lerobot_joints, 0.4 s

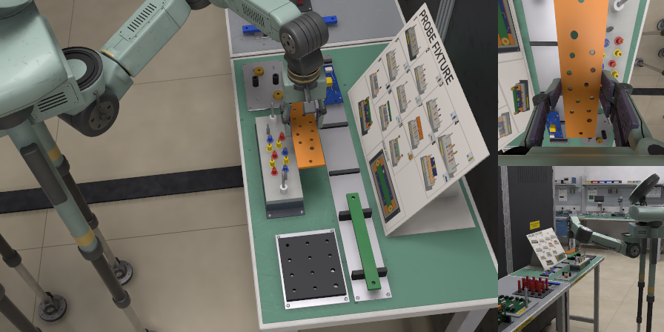R joints -24 108 75 102 69 99 29, 630 -241 938, 1 -1 -100, -93 37 -1, 55. Torso joints 572. Camera 201 -952 1918, 23 55 -81, 89 -45 -6
{"j1.pos": -23.9, "j2.pos": 108.3, "j3.pos": 75.5, "j4.pos": 102.3, "j5.pos": 69.2, "j6.pos": 99.1, "j7.pos": 29.1, "grip.pos": 46, "t1.pos": 571.6}

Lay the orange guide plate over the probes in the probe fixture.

{"j1.pos": -27.2, "j2.pos": 109.3, "j3.pos": 71.9, "j4.pos": 112.0, "j5.pos": 65.1, "j6.pos": 98.4, "j7.pos": 21.8, "grip.pos": 38, "t1.pos": 571.6}
